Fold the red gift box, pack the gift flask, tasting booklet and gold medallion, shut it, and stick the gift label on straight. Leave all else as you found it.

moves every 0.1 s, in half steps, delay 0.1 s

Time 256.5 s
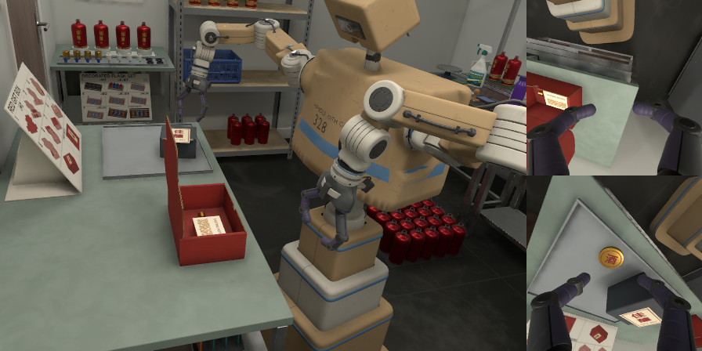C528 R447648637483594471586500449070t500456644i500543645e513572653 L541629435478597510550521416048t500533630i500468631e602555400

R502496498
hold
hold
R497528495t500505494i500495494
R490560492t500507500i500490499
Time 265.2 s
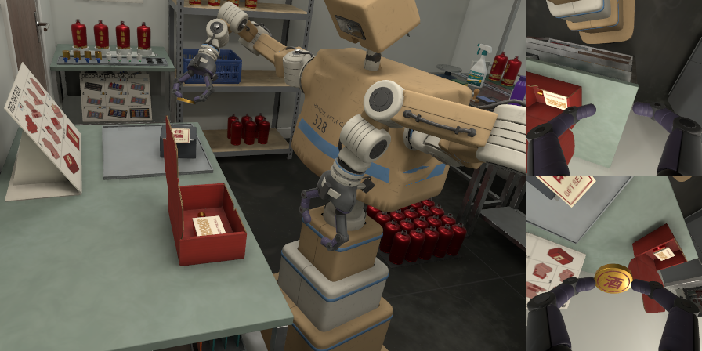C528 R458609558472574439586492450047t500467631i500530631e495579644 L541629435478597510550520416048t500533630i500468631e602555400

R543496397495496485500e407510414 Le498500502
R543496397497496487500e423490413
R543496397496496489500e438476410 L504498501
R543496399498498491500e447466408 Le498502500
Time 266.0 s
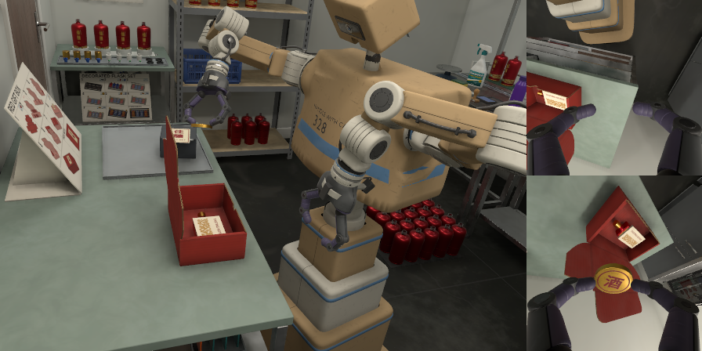C528 R474609514486575436586477454046t500467631i500530631e469567604 L541629435478597510550520416048t500533630i500468631e602555400

R540496396499500496500e491462392
R540498396499500496500e501462394
R539500398
R536510403502498498500
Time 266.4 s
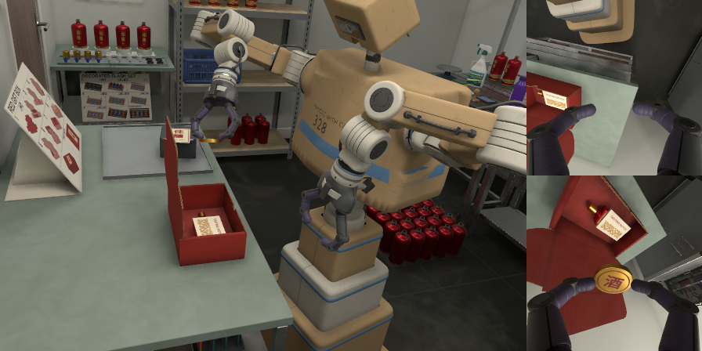C528 R482609491488576436585474454046t500467631i500530631e469559581 L541629435478597510550520416048t500533630i500468631e602555400

R526542428514498501500
R516572454524500503500
R511592480531500507500e527506414
R505604495535500508500e532504419
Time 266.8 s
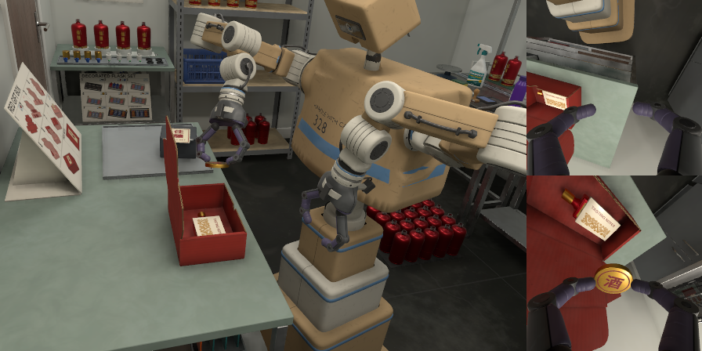C528 R487621477488584447586482452046t500467631i500530631e474560560 L541629435478597510550521416048t500533630i500468631e602555400

R500604500535500508500e534518420
R500598500533500507500
R502562502521500507500
R501522504
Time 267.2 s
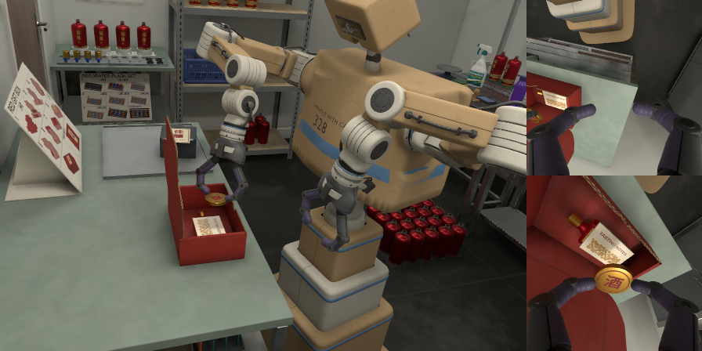C528 R487643477483594469586499450046t500467631i500530631e480564545 L541629435478597511550521416048t500533630i500468631e602555400

hold
hold
R502496502500502500500
R502496502
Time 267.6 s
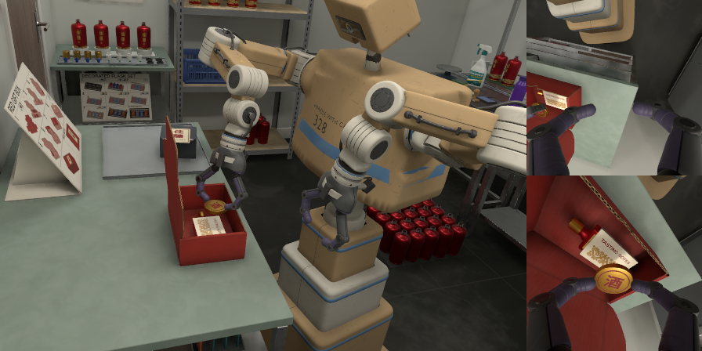C528 R487644477482594470586500449046t500467631i500530631e480565545 L541629435478597511549521416048t500533630i500468631e602555400

hold
hold
hold
R486520499
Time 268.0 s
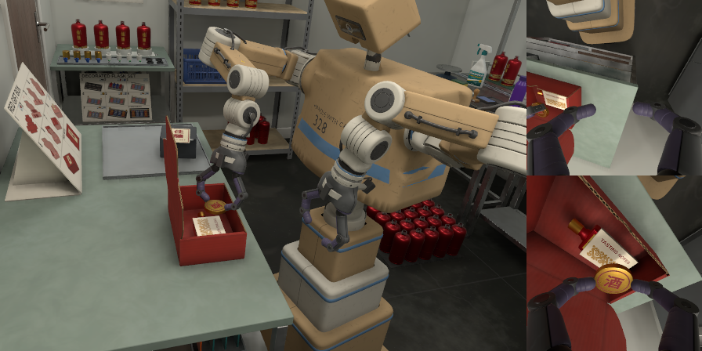C528 R487644477482594471586500449046t500467631i500530631e480564545 L541629435478597511550521416048t500533630i500468631e602555400

R475546494
R478560497 L499498504
R494556501
R501544504
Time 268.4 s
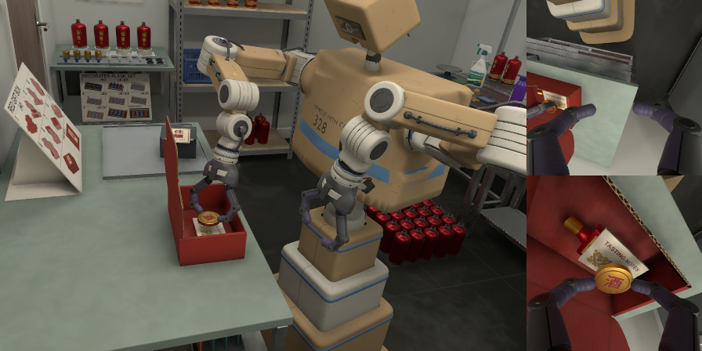C528 R483655476482594471586500449046t500467631i500530631e479572544 L541629435478597511550521416048t500533630i500468631e602555400

R501526504
hold
R501502504
hold
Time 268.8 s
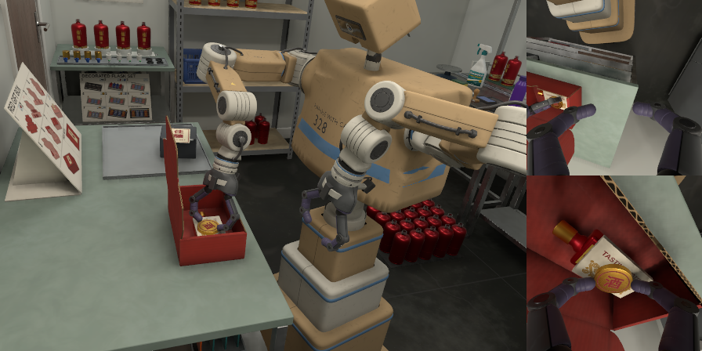C528 R483659476482594470586500449047t500467631i500530631e479575544 L541629435478597511550521416048t500533630i500468631e602555400

hold
Rt500506498i500492497
R502500502t500500501i500499500 L501498504
R500498502t500498503i500502500
R501492504t500495506i500504503
R501470504t500496506i500505505
R503446507t500498503i500506506
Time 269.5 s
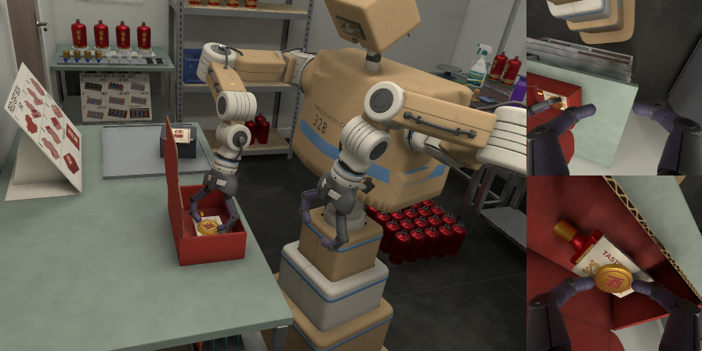C528 R483658476482594471586501449053t500463635i500532632e479573544 L541629435478597511550521416048t500533630i500468631e602555400

R513432523501504496500t500501500
R519432543501508494500t500501499e495442530
R509444570500514490500e484442554
R494458591501518486500e473458576
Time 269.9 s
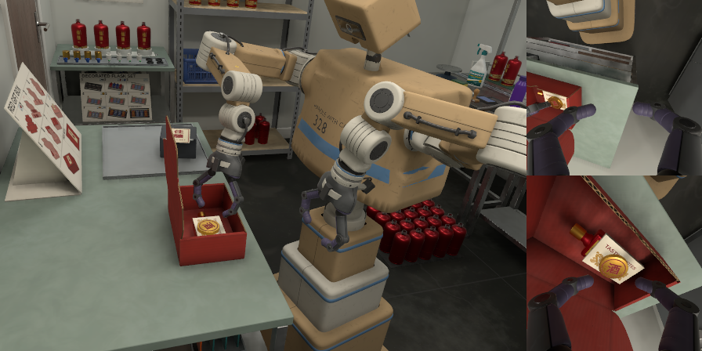C528 R486644482483594471584498445058t500463637i500537637e477562551 L541629435478597511549521416048t500533630i500468631e602555400

R487468597502520484500e473464586
R486470601502520484500e477468593
R486468601503522484500
R486468599503522484500
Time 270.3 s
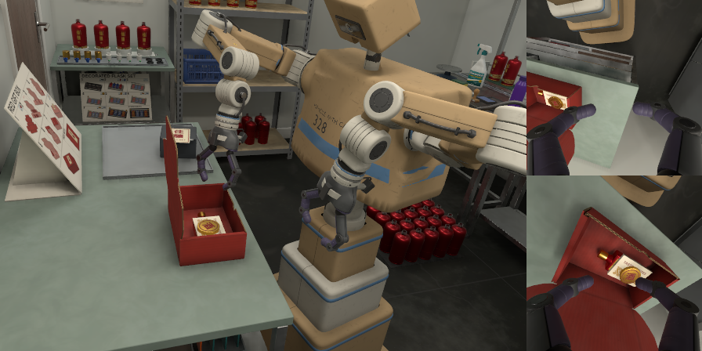C528 R483638502489596473574490434058t500463636i500537637e472556571 L541629435478597511550521416048t500533630i500468631e602555400

R486468599502522484500
R486470599502520484500
R486470599502520484500e507498606
R485470593503520484500e519488600
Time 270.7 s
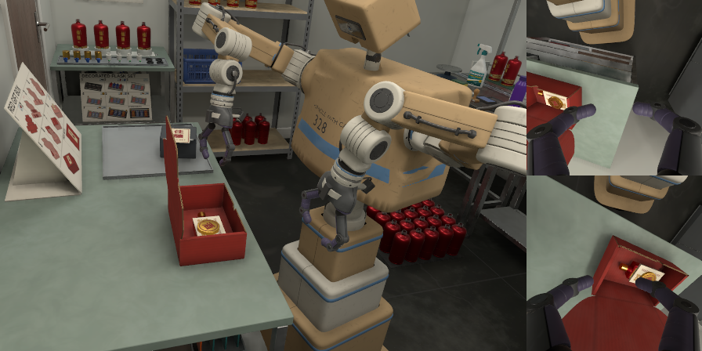C528 R480632522495596474562482424058t500463636i500537637e471555594 L541629435478597511549521416048t500533630i500468631e602555400

R493480560503514488500e515492561
Re506496520
R502498502
hold
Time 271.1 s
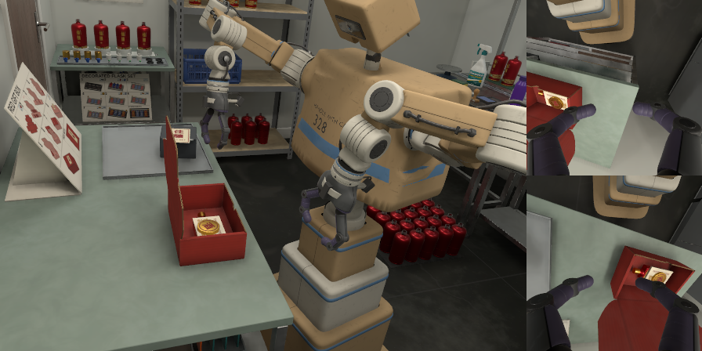C528 R479629533499597475554479419058t500463636i500537637e473554603 L541629435478597511550521416048t500533630i500468631e602555400

hold
hold
R501498504 L502496502
R501498504
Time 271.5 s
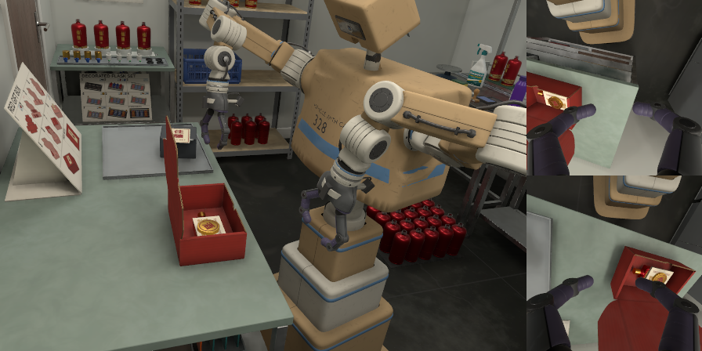C528 R479629533499597475554479419058t500463636i500537637e473554603 L541629435478597511550521416048t500533630i500468631e602555400

hold
hold
B500500499
B501503490
B502509473
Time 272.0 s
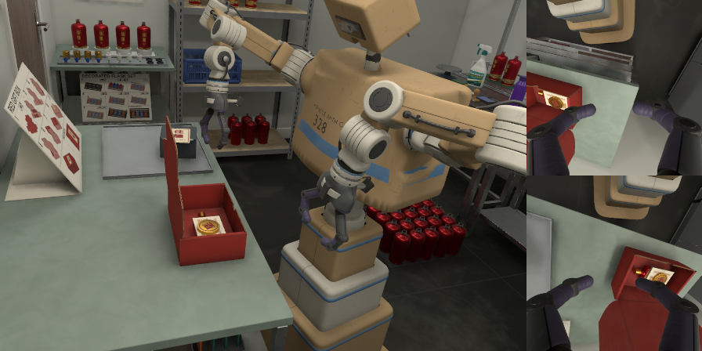C528 R479629534499597475554479418058t500463636i500537637e474554604 L540629435478597511549521415048t500533630i500468631e601555399

B503515455
L504498499 B503518443
B504520439
B504519442
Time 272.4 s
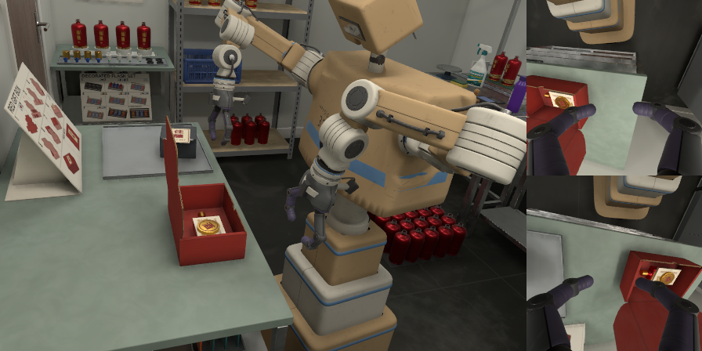C528 R483629542495597476540479411058t500463636i500537637e489554612 L529629436480597514535521409048t500533630i500468631e583555391

B503515452
B502510469
B501504487
hold
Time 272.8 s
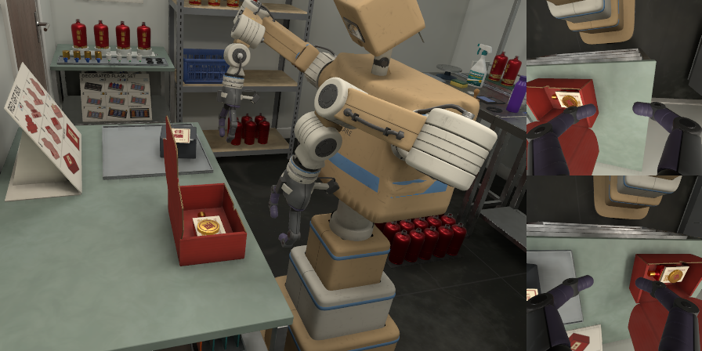C528 R487629547493597476532479407058t500463636i500537637e499554617 L521629437481597516526521406048t500533630i500468631e571555387

hold
hold
hold
R466486480500484508500t500503497i500495493 L458486495496516507500
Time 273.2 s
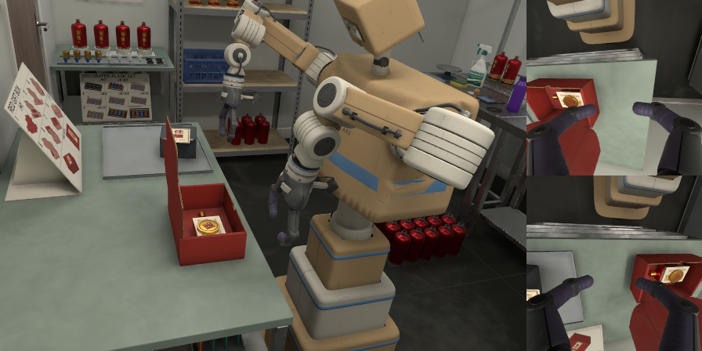C528 R487629547493597476532479407058t500463636i500537637e499554617 L521629437481597516526521406048t500533630i500468631e571555387

R427472459499468514500t500505495i500498499 L416472490491534512500
R409468449498460518500t500506498i500491499 L394468487490542516500
R410468451498460520500t500500499i500498497 L396468489490540516500
R412466452500460520500t500501499i500498499e488482444 L396466489490540518500e454480541
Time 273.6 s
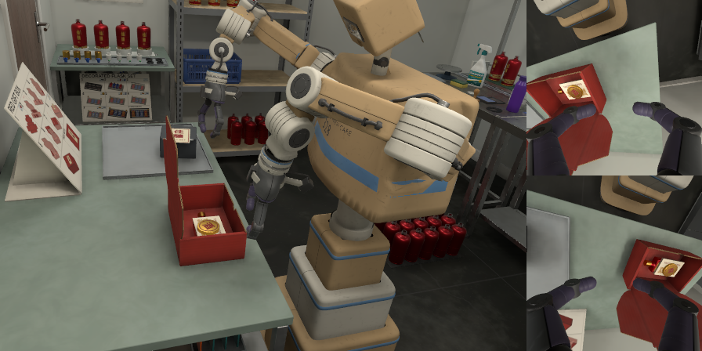C528 R469623538489596473556484419046t500468633i500530634e496552607 L501623435476596516499516401048t500533630i500468631e562553393

R412464452500460520500t500505500i500491496e491480439 L398466488490540518500
R410464451497460522500t500499500i500501499e490484434 L396466487490540518500
R418468455498462520500t500499500i500500499 L406470489490538518500
R449478472499476514500t500497498i500505499 L440478493493524513500
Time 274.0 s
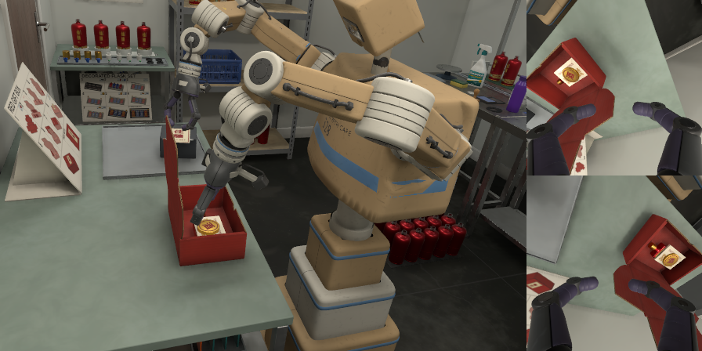C528 R450617528485594469579492439044t500468632i500529631e494548594 L479617433470594518469508405048t500533630i500468631e553549403

R484490490t500499498 L480490498
hold
Rt500500499
R503502497i500501500 L499502504
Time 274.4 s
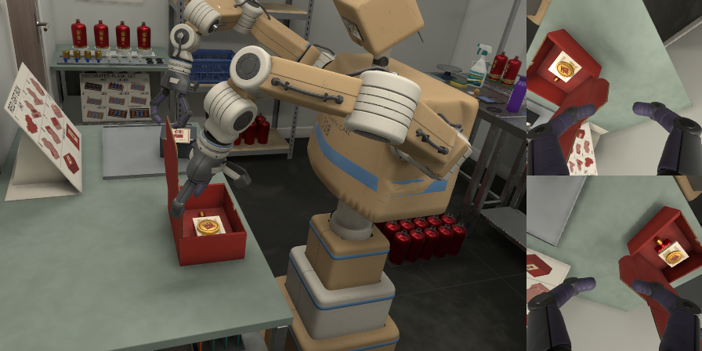C528 R448615527484593468581494442047t500467630i500531630e494548592 L476615432469593518465506407048t500533630i500468631e552549405

R503520470 L486522526
R506538444 L475538550
R510542439 L473540557
R515534444 L477534556
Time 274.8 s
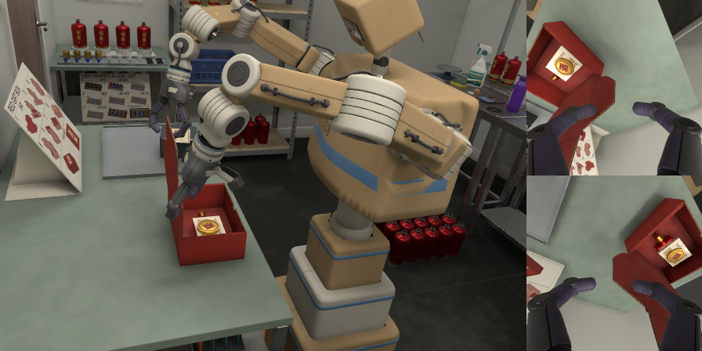C528 R448622517484594468581494442048t500468630i500532630e491552585 L472622440469593518465506406048t500533630i500468631e546552409

R520526449 L484526554
R520518455498502500500 L492520547500498500500
R514510472497514495500 L498510528504486499500
R508502490494528490500 L501502515509472496500
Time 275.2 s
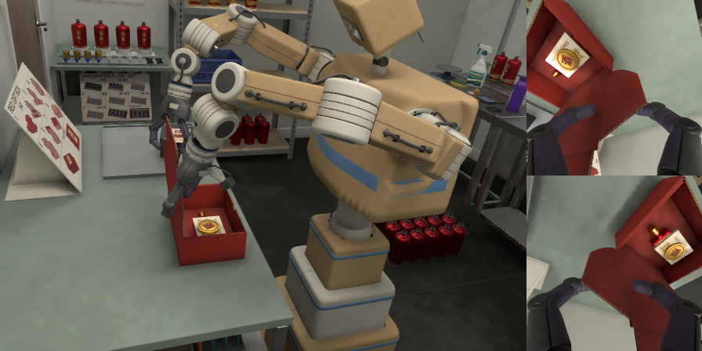C528 R451627508484593468579492439048t500468630i500532630e490555578 L469627450469593517469507405048t500533630i500468631e541555414

R506498499494534490500 L503496505512466494500
R506496501494536488500 L505496505512464494500
R506496499492536488500 L507496504512464494500
R506496499492536488500 L505496503513464495500
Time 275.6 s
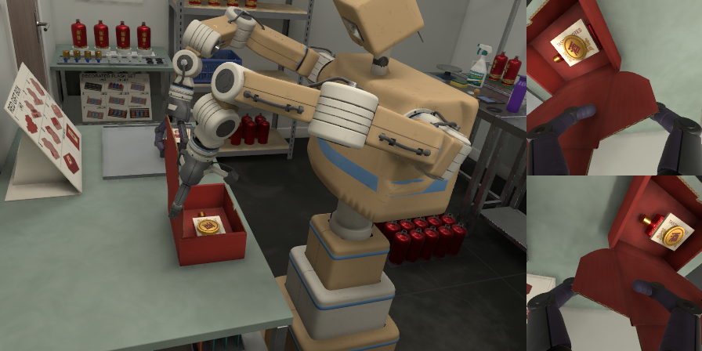C528 R452627508483593468559483421048t500467630i500532630e489556578 L469627450468593517495516401048t500533630i500468631e540557414

R510496500494536488500 L507496504513464495500
R512496501494536490500e500502500 L509496506513464497500
R514496501492536492500e498502508 L511496507511464498500e505502495
R516494502489536493500 L513494507511464498500
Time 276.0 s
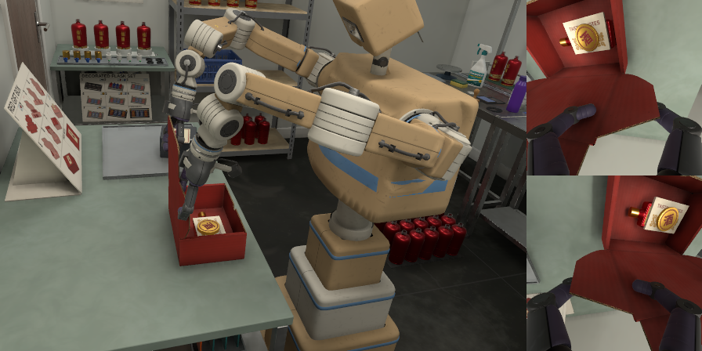C528 R453627508482593467535475410048t500467630i500532630e489557579 L470627451466593517521525405048t500533630i500468631e541558412

R516494502489536493500 L514492509513462499500
R517494498490536492500 L514494511515462499500
R517496496490536492500t500501500 L514496511515464499500
R519496496490538492500 L513494513513464499500t500499500
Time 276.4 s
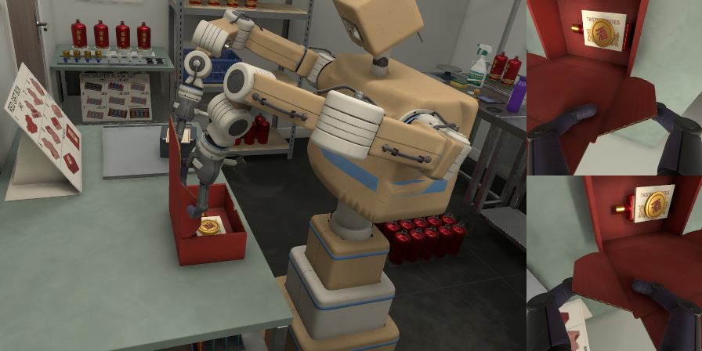C528 R456626507478591466509467406048t500467630i500532630e488559582 L473626453463591516545533417047t500533630i500469630e542559410

R520494492490538492500t500501500 L513494517513464499500
R524496485490536492500i500501501 L510496527514464501500
R532496468487524493500 L506496544514474503500
R536492459487512495500 L504492554514488503500
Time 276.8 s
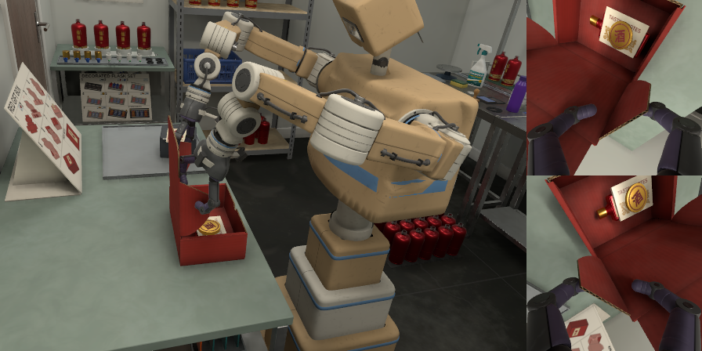C528 R461626504475590464485460410048t500467630i500532631e488560581 L474626459458590515563540433048t500533631i500469630e541560411

R520468486489492495500i500501500 L507468522512510501500i500498501
R502444521491472494500t500502499 L514444483510528500500i500499500
R486442546493464494500e507484561 L514442454510536500500
R478454552491462494500t500502500e507492559 L512454445512538501500
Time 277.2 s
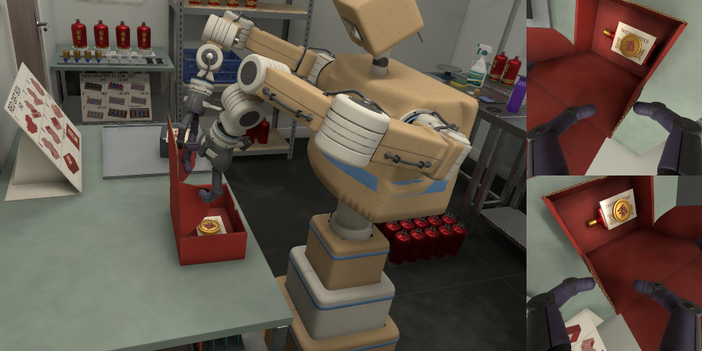C528 R462617505484588455497454411048t500467630i500532631e489558588 L476617458461588528552546428049t500533631i500468631e546559405

R472466553489464493500t500501501e505500550 L509466441512536501500t500499500
R469474555487468493500 L507472440514530501500
R470482544485488484500t500499500 L502482447521512497500
R470494534485508474500 L496494454527494488500
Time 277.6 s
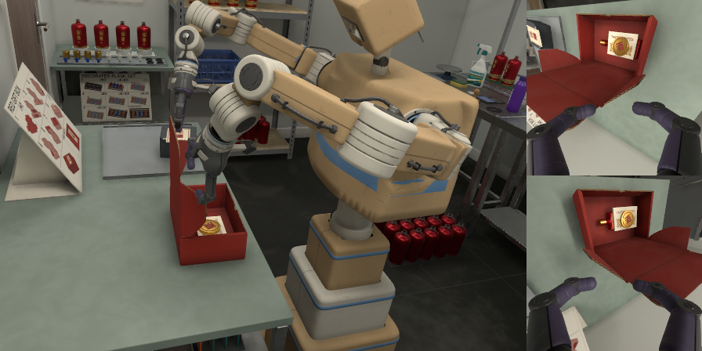C528 R456611516499583445511445417048t500468631i500533631e490559598 L477611446469583545538555425048t500532631i500468630e551560398

R472500526487518468500 L490502461529484482500
R475504519489520469500 L490506471527480481500
R483510511492520470500 L492510482523478480500
R491514502496522470500 L493514492519478478500
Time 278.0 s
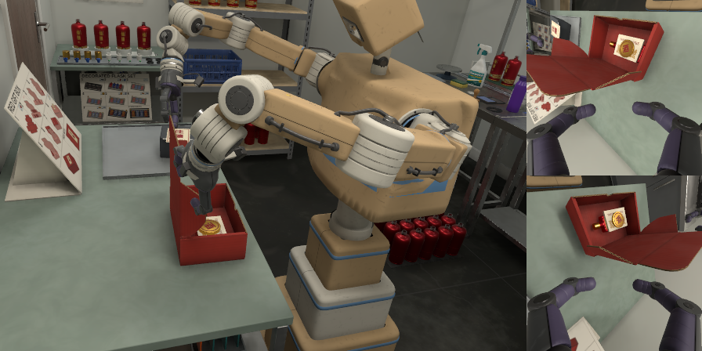C528 R450613520509577437486439422048t500467630i500533631e488563597 L474613440473577557555561443048t500532631i500468630e550563398

R495518497499524469500 L494516499520476476500
R495518495498522473500 L494516501517478477500
R499510496500514484500 L498512502511486486500
hold
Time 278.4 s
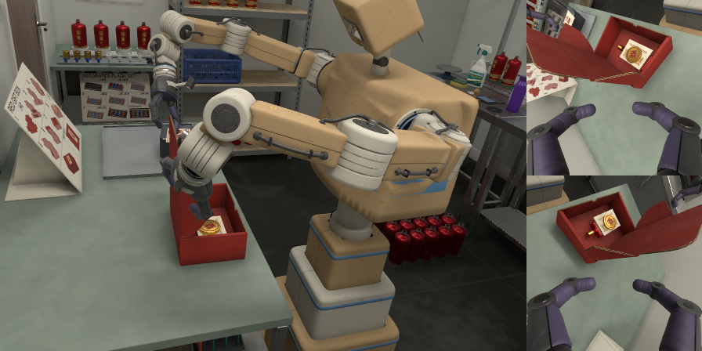C528 R448616519515574435464442427048t500467630i500533631e487566594 L472616439476574562571557459048t500532631i500468630e546566402

hold
hold
hold
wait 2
L505498503
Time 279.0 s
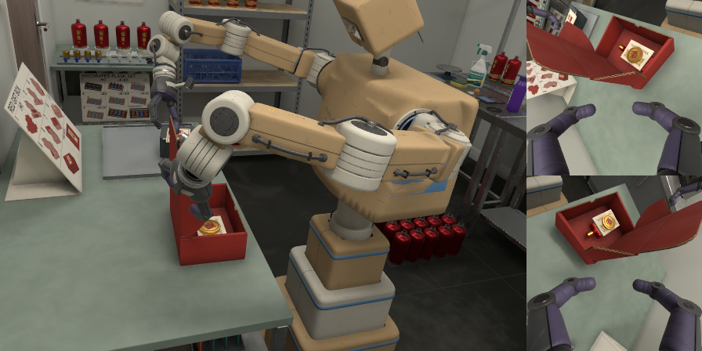C528 R448616519514574435463443427048t500467630i500533631e487566594 L472616439475574563571558460048t500532631i500468630e546566401

hold
hold
hold
R519520471 L494520536500502500500
R531540443498504500500 L485540566
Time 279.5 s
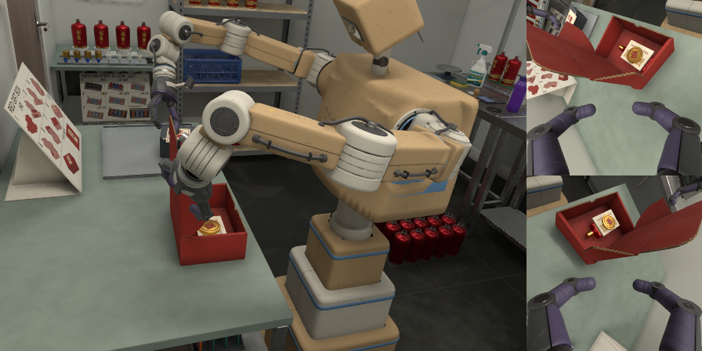C528 R449616518514574435463443427048t500467630i500533631e487567593 L472617440475574562571558460048t500532631i500468630e545567402

R535540442499510496500 L489540569501496496500
R531522462500516490500 L499522551504488491500
R530510474504522482500 L510510539507480485500
R529504480504524480500 L513504532508478483500
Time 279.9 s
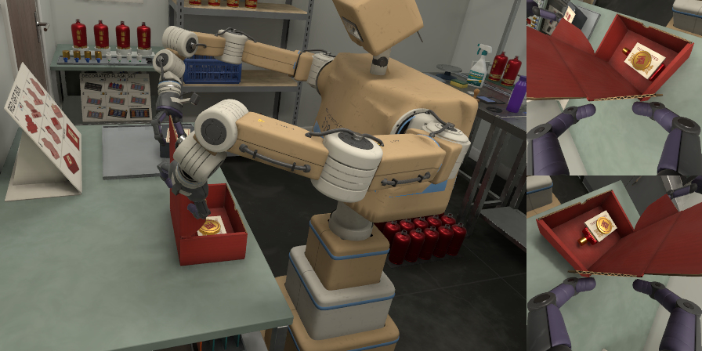C528 R455624507513574434454445430048t500467630i500533631e485575593 L470624453476574563576554464048t500532630i500468630e543574403

R531502478500514490500 L517504533504486491500t500501500e505512497
R537504480498504502500 L520504539500496502500
R539504488497492516500 L528504533497508516500
R539506499494482525500t500501500e505510526 L534506524492518525500
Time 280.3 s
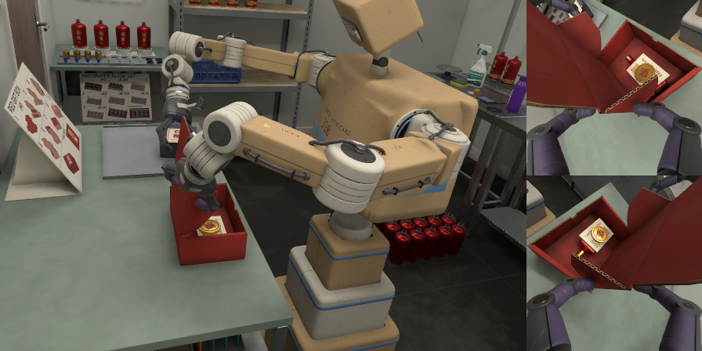C528 R461625503510574434447448433049t500467630i500533631e485578595 L473626460474574562580552471049t500533630i500468630e545577399

R539512507493478531500e504510536 L538512515490520528500
R541516509493478531500t500501500i500499500 L538514515487520530500t500499500
R545524510493480531500 L542524515487520532500
R547530510495484532500 L544530516487518530500i500501500
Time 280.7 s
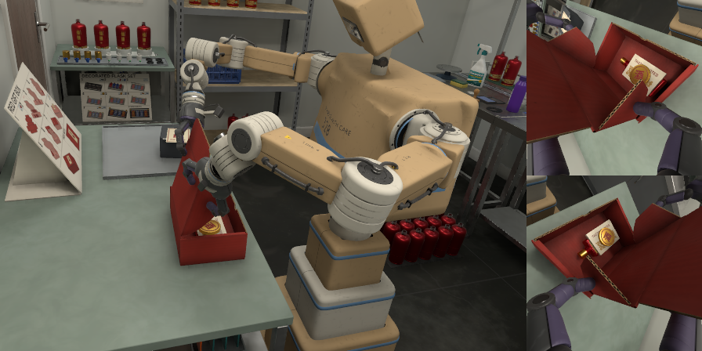C528 R469628504504573432470436429050t500467630i500534631e487581604 L481629463467573560562564455049t500534630i500467630e552582393

R544534512500486529500 L544534512485514523500
R542532513509490523500i500497499 L541532509480508514500
R540530515522498513500t500502500 L541530507476502499500
R533526518531504507500 L538524504472496488500i500502500
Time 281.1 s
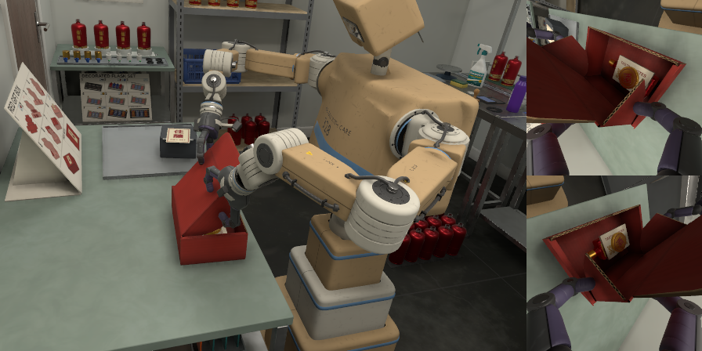C528 R477636507496575434489434425050t500467630i500533631e488583606 L489636465461575553548566442049t500533630i500467631e555584390

R527526518531498509500 L533524501470502489500
R521528515528490512500 L527528500470510495500t500499500
R518530512521482517500t500499500i500497500 L520532500473520502500
R514536509518474520500t500499500 L518536500474526506500i500502500e484494517
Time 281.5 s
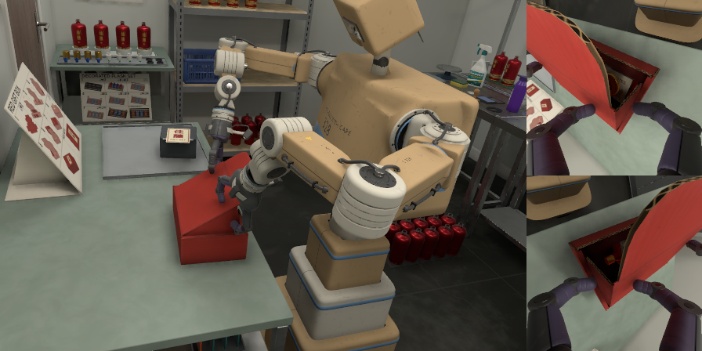C528 R482642510492586450496450414047t500468630i500532630e486579597 L495642464467586538549550428048t500532630i500467631e549581395

R512548509516470520500 L516546502477528509500
R511554507513472517500e497516479 L512554501480526508500e492508507
R507536506508484510500 L508536500487518505500e489520512
R505514503503494505500i500499500 Le495514505
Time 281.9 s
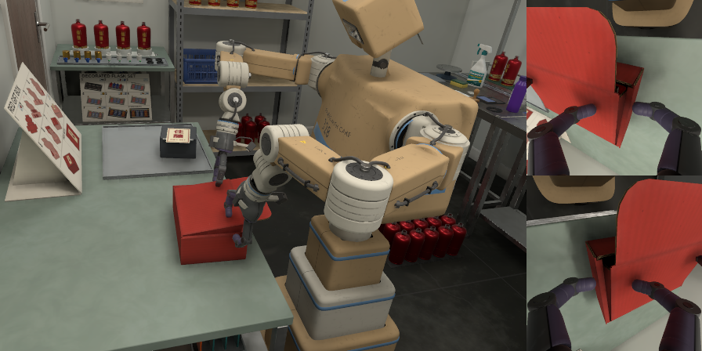C528 R484652512489590457520460411047t500468630i500531630e485582594 L498653464468590530531540414047t500532630i500468631e547583398

L504502501
hold
L505494505498500500500
Ri500500501 L517480524489504493500
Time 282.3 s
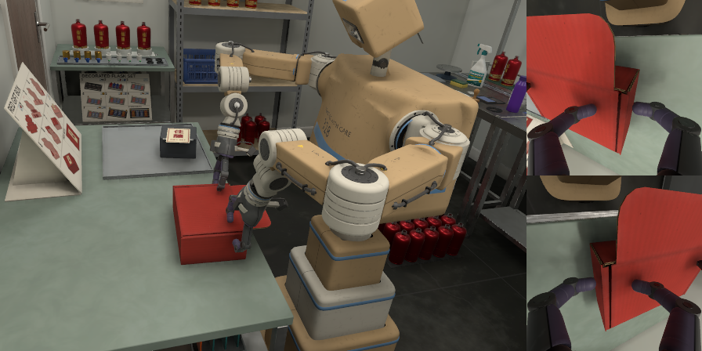C528 R485653512489590458521461411047t500467630i500531630e485583593 L498653464468590530529539413047t500532630i500469631e547583398

L533464546479510485500i500499500e446438566
Ri500501501 L540466568474510480500e436408603
L539478582472508479500e439400634
R502498500i500501500 L538486586470506479500e452408651
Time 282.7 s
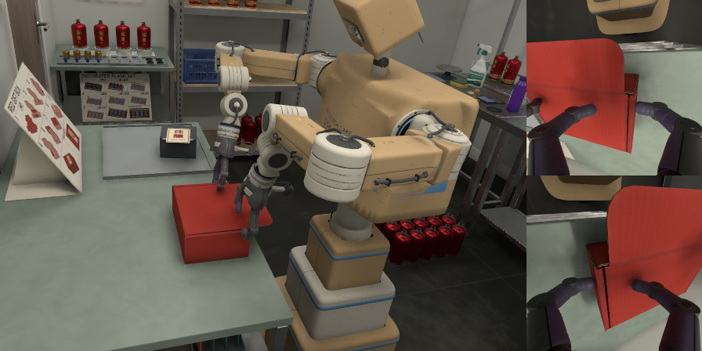C528 R484653512489590458521461410048t500466630i500531631e485582594 L505648474479596518527523406048t500534631i500468631e535567418

Ri500501500 L536490578472506479500e469434647
Rt500502499 L534508559479504485500e481476613
R501494496498500500500 L530520539488502491500
R492478492490492498500 L520516519495502495500
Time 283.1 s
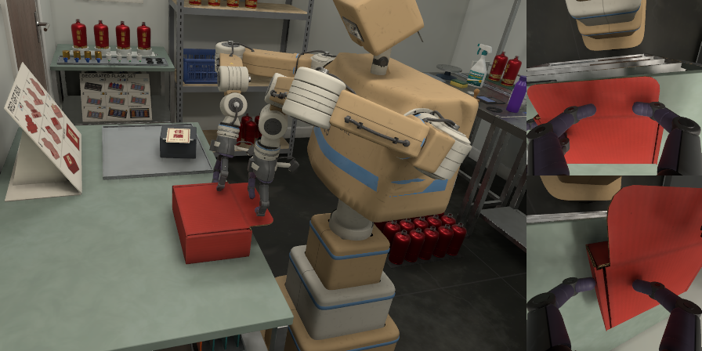C528 R484653513489590458521460411049t500467630i500532631e485582594 L512649489492600500525502403047t500532630i500468631e530559442

R483462486480484500500 L509504506
R477458485473478500500
R473464484473476502500
R467472482474476506500t500501500
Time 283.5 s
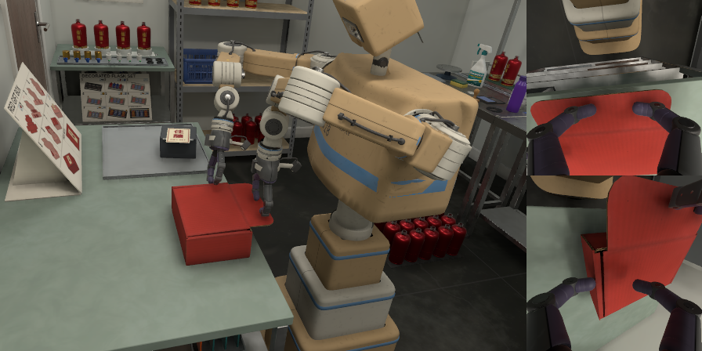C528 R480646510495583444531448420048t500468630i500532631e487584603 L514651490493600498525500403047t500532630i500468631e530559444

R464482480475478511500t500499501
R462490479475480513500
R460494479475478513500
R462494479477478513500
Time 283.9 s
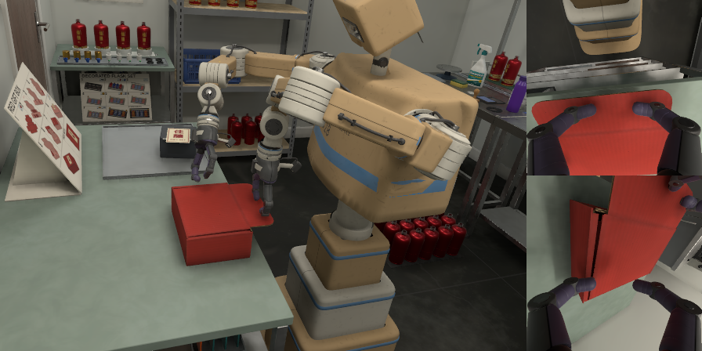C528 R472643506500571430547438437048t500467630i500532631e488589607 L514651490493600499525500403047t500532630i500468631e530559444

R462492479476478515500
R462492477476480515500
R462496477477480513500 L502502498
R471512473479482512500 L502518498
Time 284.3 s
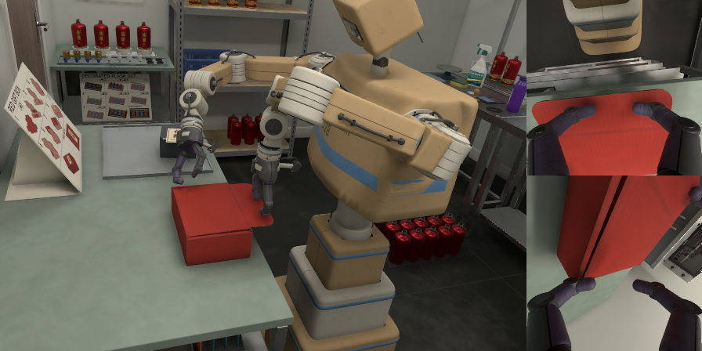C528 R463642501505559419563435457048t500467630i500532631e488593604 L514651490493600499525500403047t500532630i500468631e530560444

R480528471483486511500 L500536498
R501538476 L495546497t500501500
R518534485e502520490 L489548495500500500500
R520520494e502510498 L489542495500500498500
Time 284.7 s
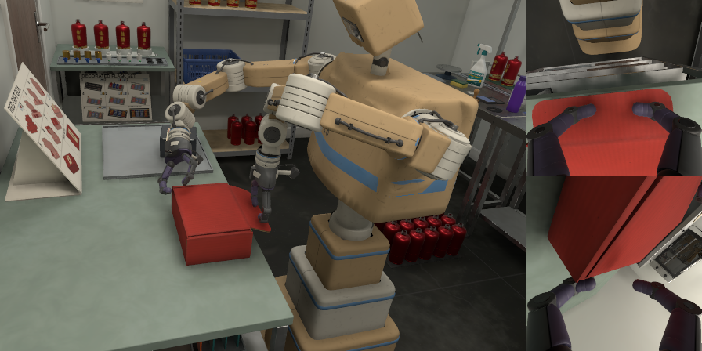C528 R460648496510551415569435469048t500467630i500532631e488598600 L513658490494600498525500403047t500532628i500468631e528565445

Re500504498 L493536496
L497540497503500497500t500502503
Rt500501499 L497540497
L489510493502500498500
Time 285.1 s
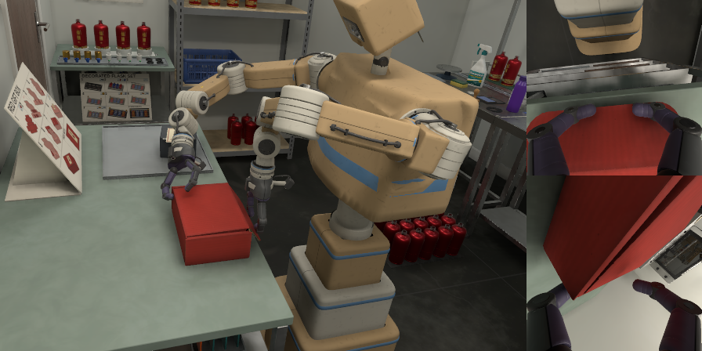C528 R461650496509551415570436468049t500466630i500532631e488599600 L511666490496600498525499403048t500533630i500468630e527571446

Rt500502499 L479470491502500500500
L477448493
Rt500503500 L479440495t500499500
L481438494
